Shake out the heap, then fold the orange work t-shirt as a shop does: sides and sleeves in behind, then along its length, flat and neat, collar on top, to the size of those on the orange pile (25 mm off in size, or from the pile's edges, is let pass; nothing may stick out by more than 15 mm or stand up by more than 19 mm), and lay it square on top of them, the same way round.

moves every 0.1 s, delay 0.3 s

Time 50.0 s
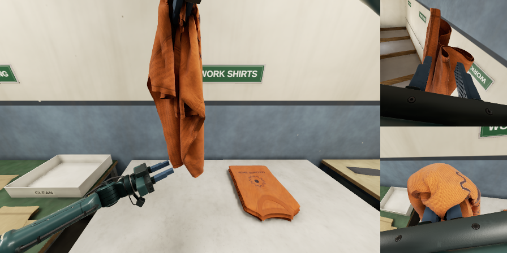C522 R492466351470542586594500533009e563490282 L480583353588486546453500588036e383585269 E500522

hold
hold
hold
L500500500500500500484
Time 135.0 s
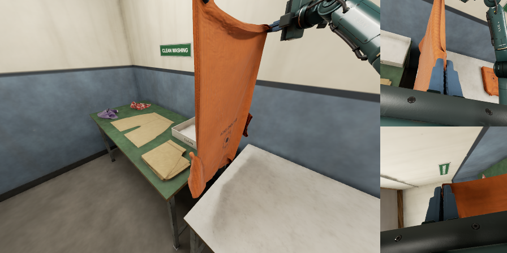C530 R581478412474510596509599492003e592512296 L506478329570547554567485427003e411499283 E495530

hold
R500507500499499498500 L500507499
R501516500497499497500 L500516499
R503525500495498495500 L500526498499500501500
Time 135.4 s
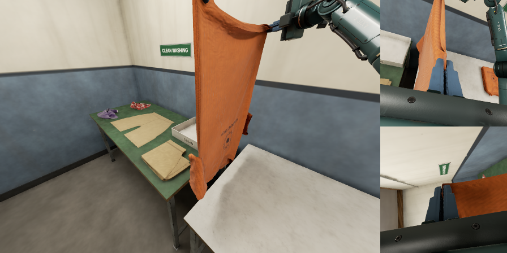C530 R581478412474510596509599492003e592512296 L506478329570547554567485427003e411499283 E495530

R504531499493497494500 L501531496499501502500e488509500
R506533498493497493500 L503533494498501502500
R507532496493497494500 L505532492497502502500
R510529493494497495500 L509530490494503501500
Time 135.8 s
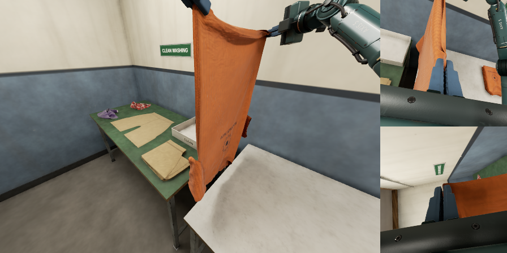C530 R582484412473515595513598488003e594514295 L506484329570548554567485427003e409501284 E495530

R513528489495498496500 L512528488493504501500
R517527485496498496500 L516527485492504501500
R519526483496498496500 L519526482493505501500
R521524481495498496500 L521525481493505501500
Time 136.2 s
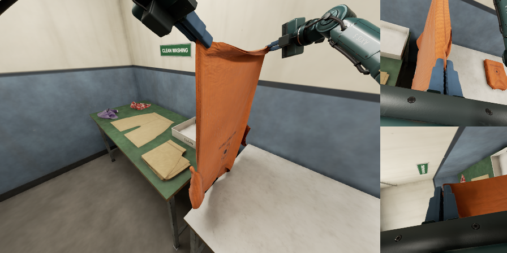C530 R585497410470527592522595479003e599518294 L508497326570552550565483426003e406505285 E495530

R521524480495498496500 L521524481493504501500
R521525480495498496500 L521525481492504501500
R520526481496498496500e518508482 L520525481492505501500
R519525483 L519525482493505502500
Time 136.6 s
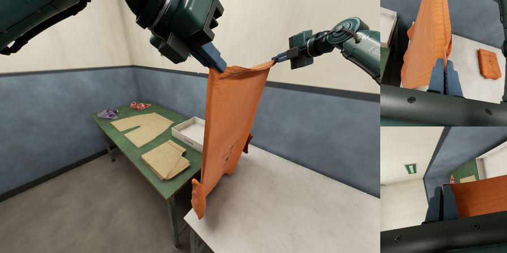C530 R592508403470534589528592474003e608523288 L515508319572557539560476424003e408508288 E495530

R518524484500501499500 L517524484494504502500
R518524484 L518524484495504503500
R519524484501501501500 L518525484495504503500
R518524484501501501500 L518525483495504502500
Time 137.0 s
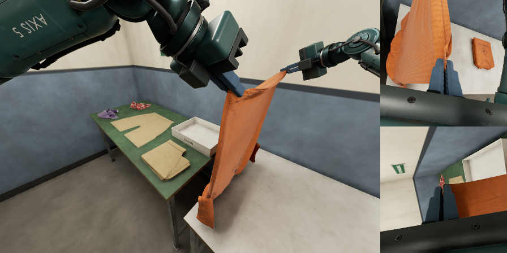C530 R600518395469540586533590470003e616527280 L524518312573562529556469423003e413510291 E495530

R518524484 L517524484494504502500
R518524484501501500500 L517524484494504503500
R517523484 L516523484495504503500
R514520487501501500500 L514519486496503502500
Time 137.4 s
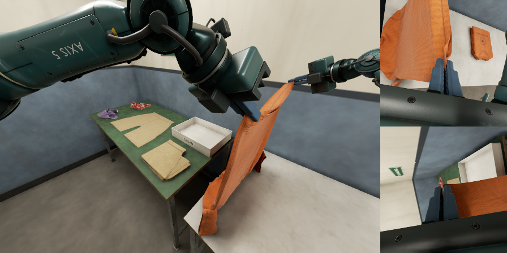C530 R608528389471539587532590471003e623534271 L531528305572567520553466422003e419512294 E495530

R510514491 L510513490497502501500e509501503
R505507495 L505507495e504500501
L501502498499501500500e501500500
hold
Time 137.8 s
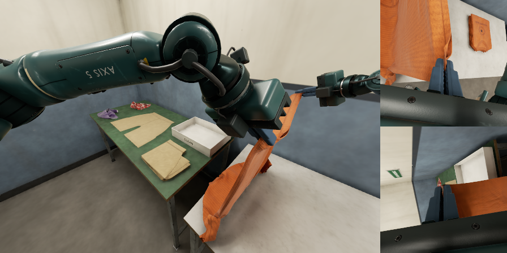C530 R615537382472537588531591472003e627539262 L538538299570570511550462422003e426514297 E495530

hold
hold
hold
hold
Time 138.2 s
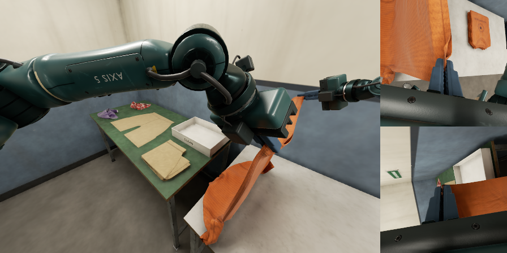C530 R616539381472537588531591472003e628540260 L539539297570571509549461422003e427514297 E495530

hold
hold
hold
hold
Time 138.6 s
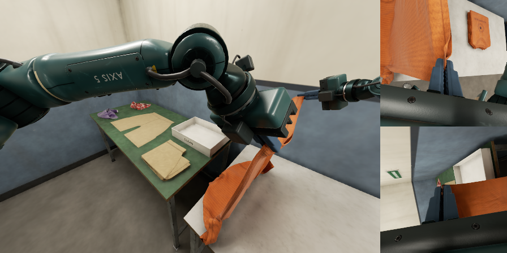C530 R616539381472537588531591472003e628539260 L539539297570571509549461422003e427514297 E495530

hold
hold
hold
hold
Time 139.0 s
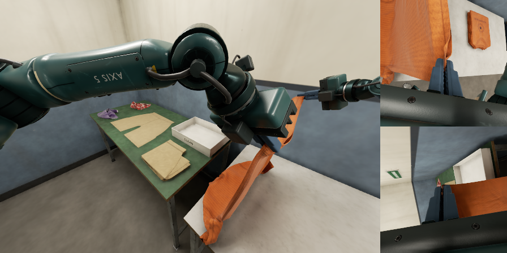C530 R616539381472537588531591472003e628539261 L539539298570571509549461422003e427514297 E495530

hold
hold
hold
hold
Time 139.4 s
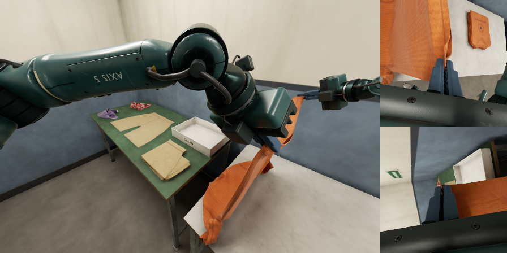C530 R616539381472537588531591472003e628539261 L539539298570571509549461422003e427514297 E495530

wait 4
Re499502501 Le500502499
hold
Re499507503 L500499500e501506498
Re498509504 Le502507498
R500499501e498511505 Le502509498
Re498510505 Le502509498
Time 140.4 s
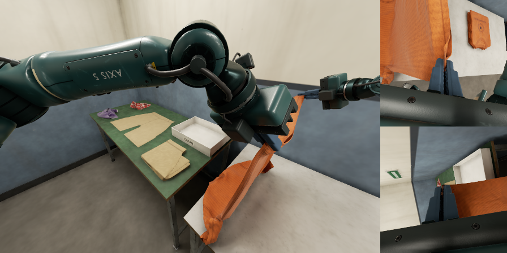C530 R616538381472537588531591472003e628539261 L539538297570571509549461422003e427513297 E495530

Re498511505 Le502511497
Re497513505 Le503511497
Re497513506 Le503512497
Re496513507 L500499500e504512497
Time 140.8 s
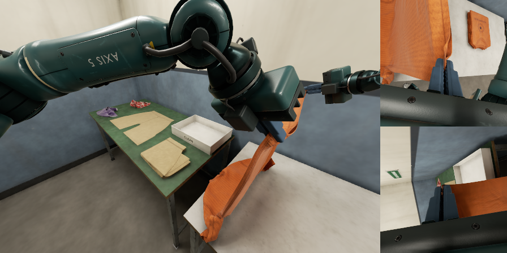C530 R616532381472537588531591472003e627538262 L539533297570571509549461422003e428511296 E495530

R500499500e496513507 Le504512496
Re496513507 L500499500e504512496
Re496512507 Le504513496
Re495512508 Le505513496
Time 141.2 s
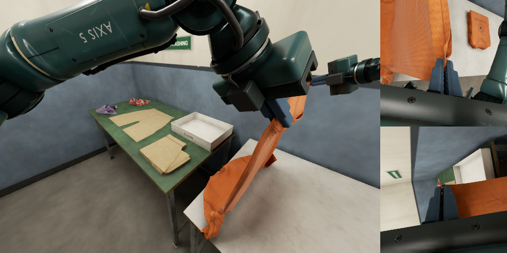C530 R616525381472538588531591471003e626535265 L539525298570571509549461422003e429508295 E495530

Re494512508 Le505513495
Re494512509 Le505513495
Re493512509 Le506513495
Re493511509 L500500500e506513495
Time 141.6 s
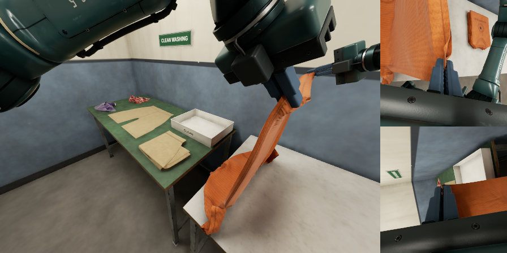C530 R616516381472537588531591472003e624532267 L539516298570571509549461422003e431505293 E495530

Re492510508 Le507513495
Re492509508 Le507513495
Re491508508 Le507513494
Re490508509 Le507513494
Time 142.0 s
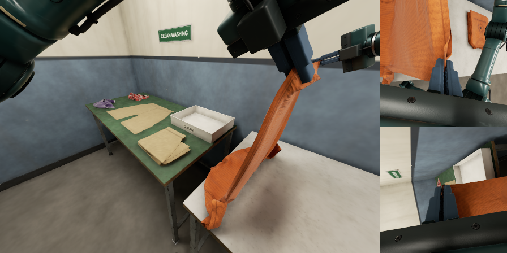C530 R616506381472537588531591471003e622527271 L539506297570571509549461422003e433501291 E495530

Re491507508 L500500500e507511495
Re493505506 Le505508496
Re494503504 Le504506497
hold
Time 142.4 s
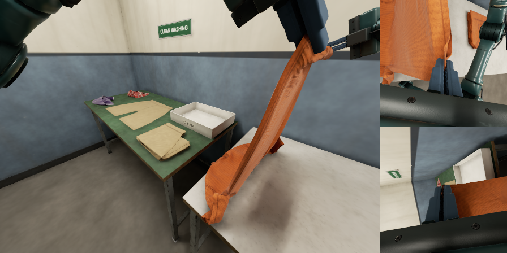C530 R616497381472538588531591471003e618522274 L539497298570571509549461422003e436497289 E495530

Re496502502 Le502504498
L500501500
hold
R500500501 L500500500
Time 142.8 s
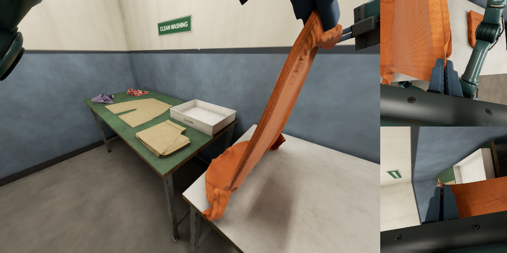C530 R616492381472537588531591471003e616519276 L539492298570571509549461422003e438495287 E495530

hold
hold
hold
hold
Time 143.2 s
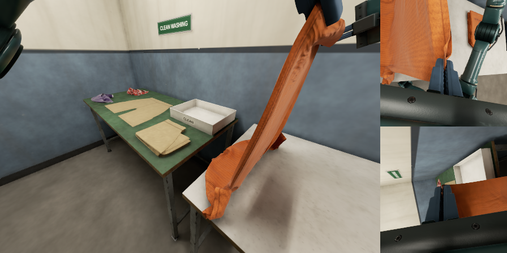C530 R616491381472537588531591472003e615518276 L539491298570571509549461422003e439495287 E495530

hold
R499500501 L499500500 B499499500
R498500501 L497500501
R497500502 L496500502 B498497500
R496501503 L495500503500499500500 B497496499
R494501504 L495500503 B496495499
R494500504 L494500503 B496494499
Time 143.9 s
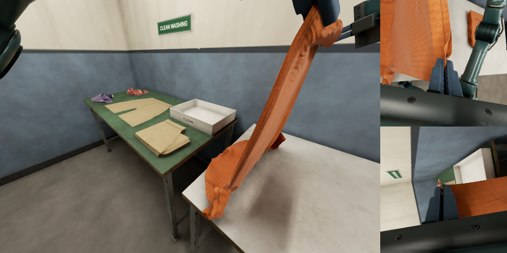C530 R615491381472537588531591472003e615518277 L539492298570571509549461422003e438495287 E495530

R491499506 L492500505 B495493499
R491500507 L491500506 B494492499
R491500507 L491500506 B493492499
R489500507 L489500506 B493491499
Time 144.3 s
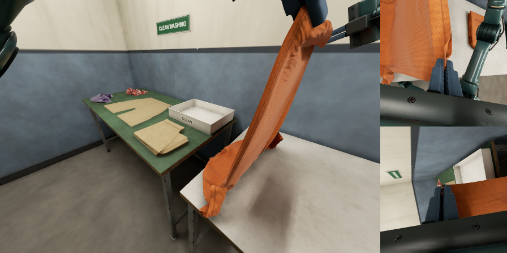C530 R613491383472537588531591472003e614518278 L536491300570570510550461423003e436495287 E495530

R487500508 L488500507 B492490499
R487501508 L488500508 B492489499
R487500509500499500500 L487500508 B491488499
R485500510 L486500508 B491488498
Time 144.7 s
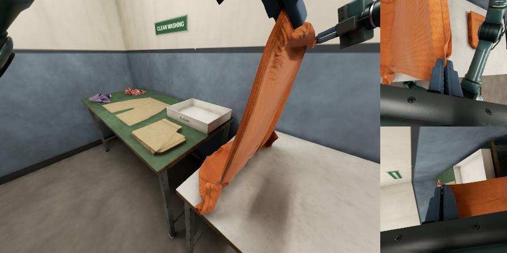C530 R608491386472537588531591472003e612517280 L532492302570570510550461423003e433496288 E495530

R485500510 L485500509 B490487498
R484500510 L485500509500499500500 B490487498
R484500510 L485500509 B489486499
R484500510 L485500509 B489486499
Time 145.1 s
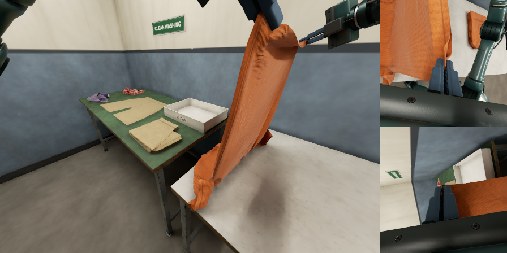C530 R603491390471538588531591472003e609516283 L527492306570571510550461423003e429498289 E495530

R484500511 L484500510 B489486499
R483500511 L484499510 B490486498
R483500511500499499500 L484499510 B490486498
R483500511 L484500510 B489486498
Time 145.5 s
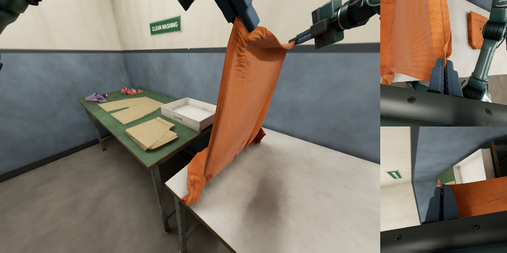C530 R596491394471537588531591472003e606515286 L520492310570570510550461423003e425500290 E495530

R484500511 L484500510 B489486498
R484499510 L485500509500499500500 B489486498
R484500510 L485500509 B490487499
R485500510 L485500509 B490487499
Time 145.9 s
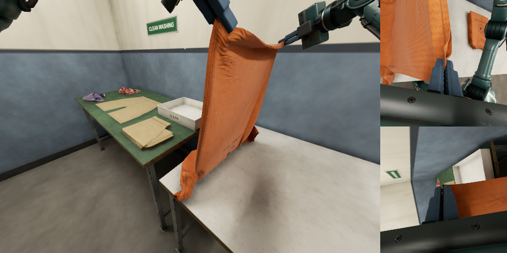C530 R589492399470538588532590472003e601514290 L514492314570570510550461423003e421502290 E495530

R484500509 L485500508 B490488498
R485500509 L486500508 B491488498
R487500508 L487500507 B491488499
R487500509500499500500 L488500508 B492489499
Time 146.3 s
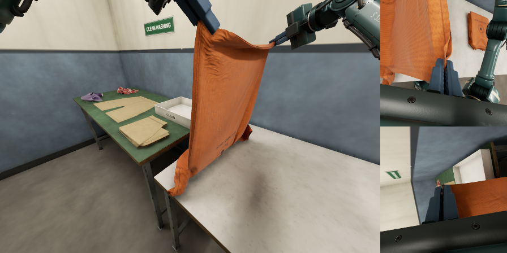C530 R582491403470538588532590472003e597513293 L508491318570570511551461423003e418503290 E495530

R488500508 L489500507 B492490499
R489499507 L489500506500499501500 B493491499
R489499506 L489500505 B493491499
R491500505 L491500505 B494492499
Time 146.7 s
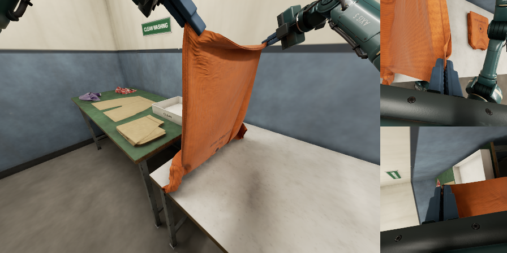C530 R577492407470538587532590472003e592512296 L503492321570570511551461423003e416505290 E495530

R493500505 L494499504 B495494499
R494500505 L494500504 B496495499
R493500504 L494500503 B497495499
R496500502 L495500502 B497496500
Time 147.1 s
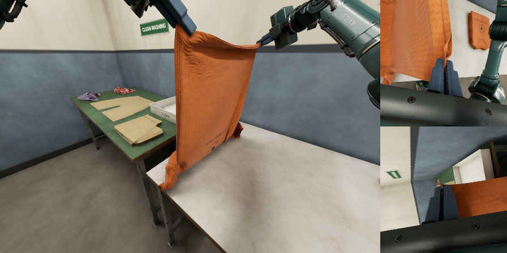C530 R573491409469538587532590472003e587511298 L499492324570571512552461424003e414505289 E495530

R499500502
R498500501 L498500501 B499499500
hold
hold
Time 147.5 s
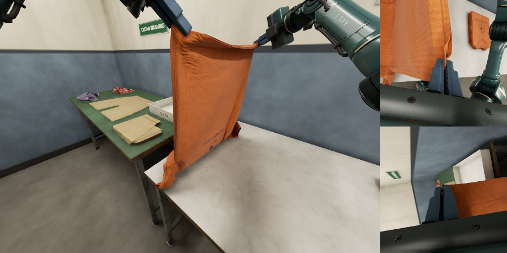C530 R571492411470538587532590472003e585510299 L497492325570571512552461424003e414505289 E495530

hold
hold
hold
hold
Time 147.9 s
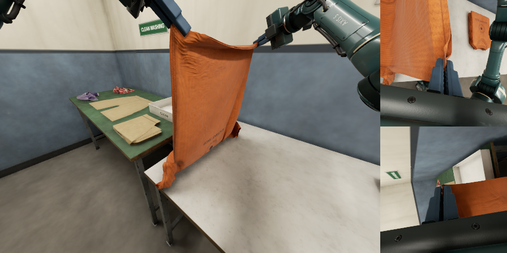C530 R570492411470538587532590472003e584510299 L496492325570571512552461424003e414506289 E495530

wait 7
R504505496 L503504496500500501500
R509510492499500499500 L507510492
R516517486498500498500 L513517487501499502500
R518521483497499498500 L516521484501499503500
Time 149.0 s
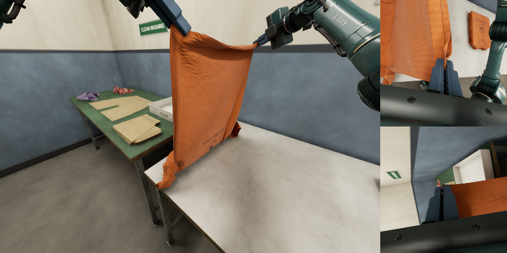C530 R570491411469538587533590472003e584510299 L497492325570571512552461424003e414506289 E495530

R520524481497499498500 L517523482501499504500
R521524481497499498500 L518523482501499504500
R520524481497499498500 L518523483502499503500
R520524481497499498500 L518524482502499503500
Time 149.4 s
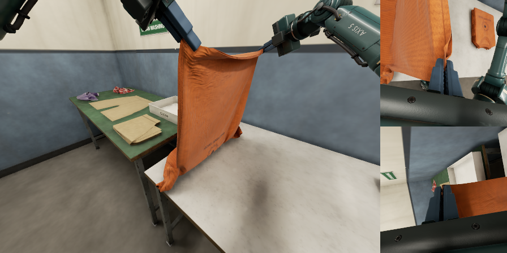C530 R576499405470541586535589470003e596514294 L502499319567573513554464424003e413507289 E495530

R520524482497499498500 L517524482501500503500
R520524482497499498500 L517523483501500504500
R519524482496499498500 L517523483501499503500
R520524482497499498500 L518524483501499503500
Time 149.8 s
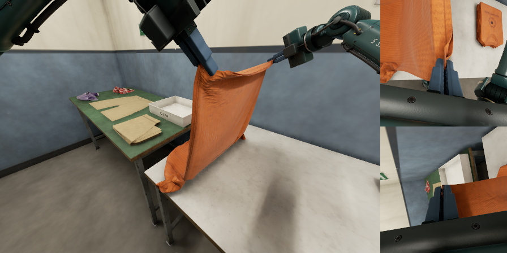C530 R585509397470545584538587467003e608521287 L509509312563576517557469424003e413508290 E495530

R520524482498500499500 L518524483500500503500
R519524483500501499500 L518523483499501502500
R519524483501501500500 L518524482498501502500
R519524483501502500500 L518525482497501501500
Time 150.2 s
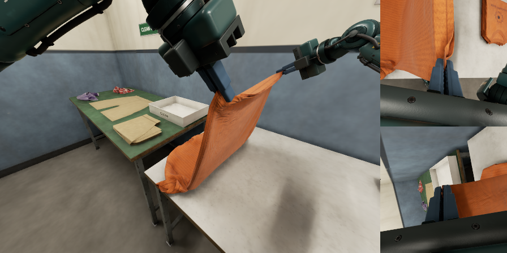C530 R593519389471549582540584464003e616526280 L517519305559578518559473424003e416507291 E495530

R520524483501502501500 L519524483497502501500
R519524484502502500500 L518524483497502501500
R519524484502501500500 L518524483497502502500
R519524483502501500500 L518524483
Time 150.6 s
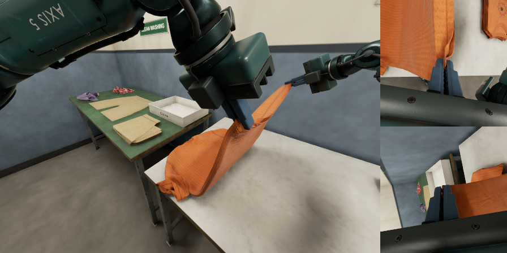C530 R601529382473548583539585464003e623533270 L524529298558580515559472424003e421508293 E495530

R519524483501502501500 L519524483498502501500
R518524484501502501500 L518524484497502501500
R515520487 L515520487497501501500
R511515491501501500500 L510514491498501501500
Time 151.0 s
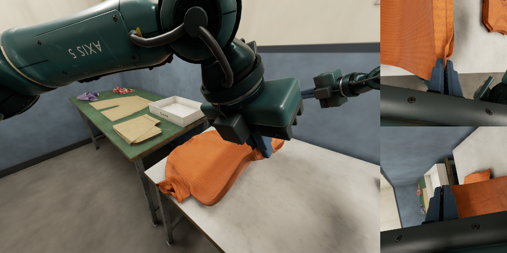C530 R608539375474545585538586466003e628539260 L532539291556582511558471424003e427509295 E495530

L505507495
R501502499
hold
hold
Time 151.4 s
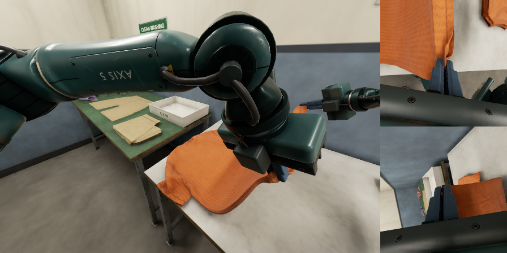C530 R614546370475544586537587466003e630542251 L538546286555583507557469424003e434510297 E495530

hold
L499500500
R499500501 B499499500
R498500502 L498500501
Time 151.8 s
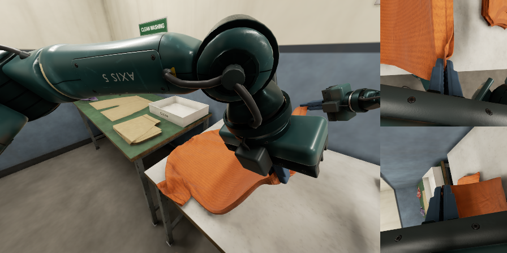C530 R614546370475544586537587466003e630542251 L538546286555583507557469424003e435510297 E495530

R498500502 L498500502 B498498500
R498500503 L497500503 B498497500
R497500503 L496500503 B497497500
R496500503 L496500503 B496496500
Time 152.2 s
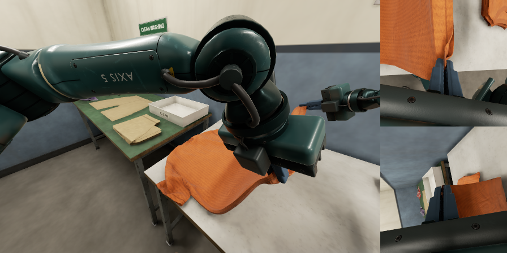C530 R613546370475544586537587466003e630542251 L537546286555583507557469424003e434511297 E495530

R494500504 L494500503 B495496500
R494500505 L494499504 B495495500
R494501505 L494499505 B495495500
R494500506 L493500506 B494494499
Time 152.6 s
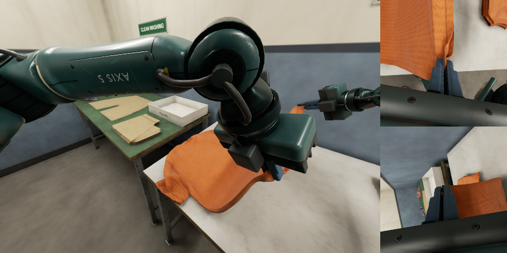C530 R612546372475544586537587466003e630542252 L536547288555583507557469424003e432511297 E495530

R493500506 L493500506 B494493499
R492500506 L492500506 B493492500
R491500507 L492500507 B493492500
R491500508 L491500507 B492492500
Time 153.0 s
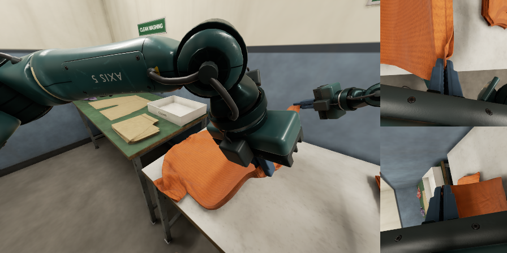C530 R609546374475544586537587466003e629542255 L533546290555583507557469424003e430512297 E495530

R491500508 L490500507 B491492500
R490500508 L490500507 B491491500
R489500508 L489500508 B491490499
R489500509 L489500509 B490490499
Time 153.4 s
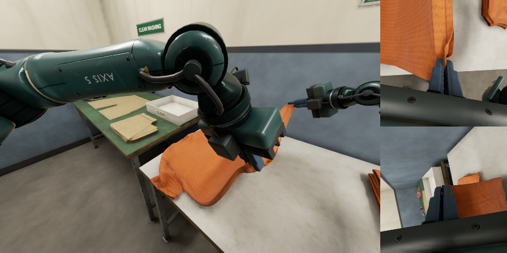C530 R606546377475544586537587466003e628541258 L530546293555583507557469424003e426514298 E495530

R489500510e496494509 L488500510 B490490500
R488499509 L488499509 B490489500
R487499510 L487500510 B489489500
R488501511 L488501510 B489489499
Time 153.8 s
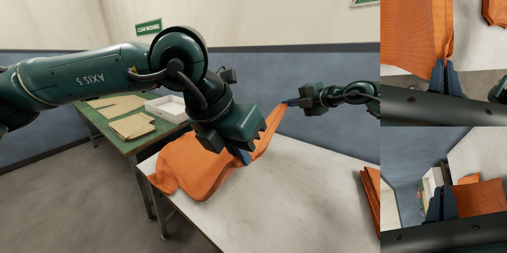C530 R601547381475544586537587466003e627540262 L525547296555583507557469424003e421516297 E495530

R487500511 L487500510 B488488500
R486500511 L486499510 B488488500
R487501511 L487500511 B488488500
R486500511 L486500511 B488488499
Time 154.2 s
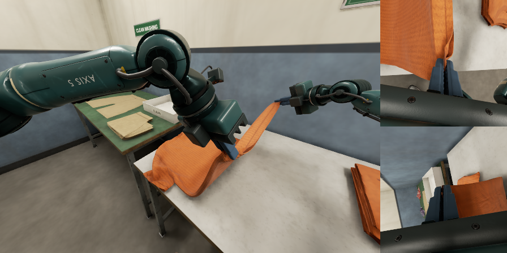C530 R596547385475544586537587466003e625538266 L520547301555583507557469424003e417518297 E495530

R486500511 L486500511500499500500 B488487499
R487500511 L486500511 B488487499
R486499511 L486500511 B488487500
R485500512 L485500512 B487487500
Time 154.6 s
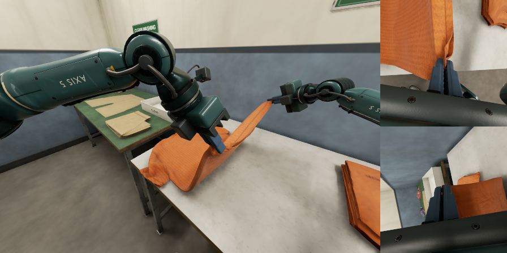C530 R590547390475544586537587466003e623537271 L515547305555583507557469424003e412520296 E495530

R485500512 L485500512 B487487500
R486500512 L486500511 B487487499
R486500512 L486500511 B487487499
R485500512 L485500511 B487487500
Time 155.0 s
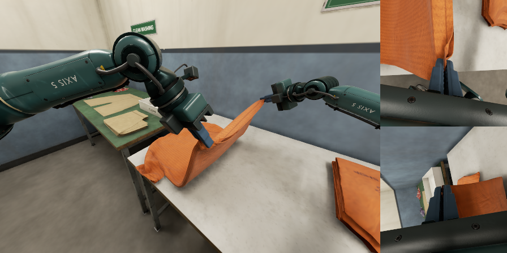C530 R584547395475544586537586466003e620536277 L509547310555583508557469424003e407523295 E495530

R486500511501499500500 L486499511 B488487500
R486500512 L486499512 B488487500
R486500512500500500500e489494512 L486500512 B487487499
R485499511 L485500511e492501495 B487487499
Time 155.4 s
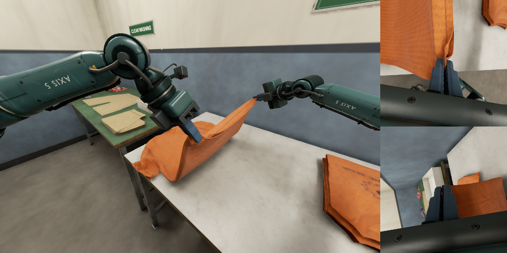C530 R578547400475544586537587466003e616535282 L503547315555583508557469424003e403525294 E495530

R486499510 L486500510 B488487500
R487500511 L486500511 B488487500
R487501512 L487501511 B488488500
R486499511 L487500510 B488488499
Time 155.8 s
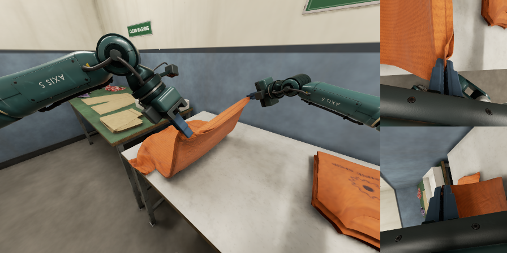C530 R572546404475544586537587467003e611533288 L497546320555583508557469424003e400526292 E495530

R487499510 L487499510 B489489499
R488500510 L487500510 B489489500
R488501510 L488500509 B489489500
R488500509 L488500509 B490489500
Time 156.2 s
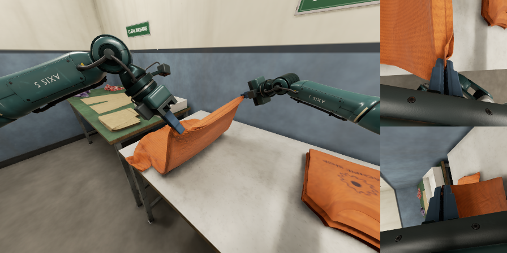C530 R566546409475544586537587467003e607533292 L491546324555583508557469424003e397527290 E495530

R489500509 L489500509 B490490499
R489501510 L489500509 B491490500
R489500509 L489500508 B491490500
R490499508 L490500508 B491491500
